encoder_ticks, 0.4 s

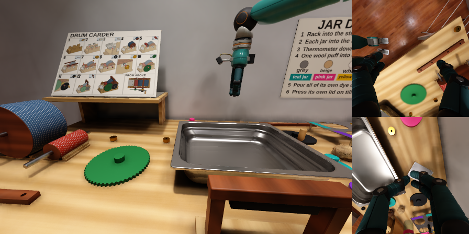R joints 85 110 -83 90 108 -83 67, 355 -586 1030, 1 0 -100, 36 -93 1, 0, tips 0 -9 145, 12 8 147, -12 8 147. L joints 106 48 -81 104 -81 92 79, 432 95 1024, 6 15 -99, 100 3 6, 114, tips 0 66 146, 12 -65 146, -12 -65 146. Torso joints 481. Base. Head -46 17. Camera 173 -67 1081, 67 -69 -30, -72 -70 0
3015,3303,1102,3076,3272,1102,2810,0,0,-9,145,12,8,147,-12,8,147,3256,2591,1125,3226,1122,3095,2950,114,0,66,146,12,-65,146,-12,-65,146,481,0,0,2048,1526,2244

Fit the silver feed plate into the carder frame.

2963,3296,1072,2991,3290,1153,2949,57,0,-41,146,12,40,147,-12,40,147,3256,2592,1125,3226,1122,3094,2949,114,0,66,145,12,-65,146,-12,-65,146,481,0,0,2048,1526,2244
